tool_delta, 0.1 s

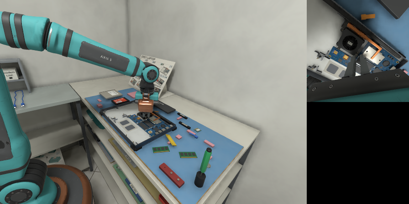R -17 376 629, 0 100 0, 100 0 -3, 13. Camera 431, 2 43 90, 100 -5 0

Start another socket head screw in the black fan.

R455516492499500468503
